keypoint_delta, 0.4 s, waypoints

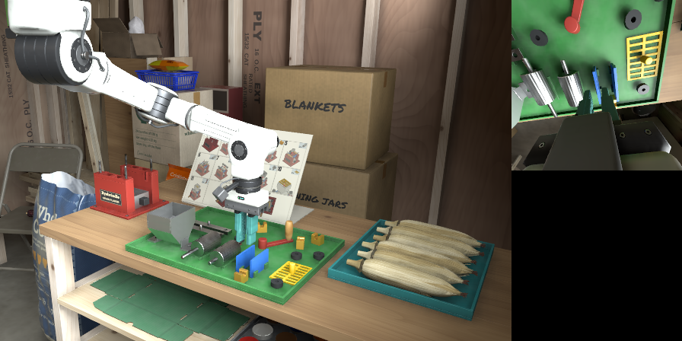R -16 457 1023, -1 100 1, 85 1 -53, 19. Base. Camera 544, 0 27 96, 100 -2 0

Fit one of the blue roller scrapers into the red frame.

R499536500503501498503500498
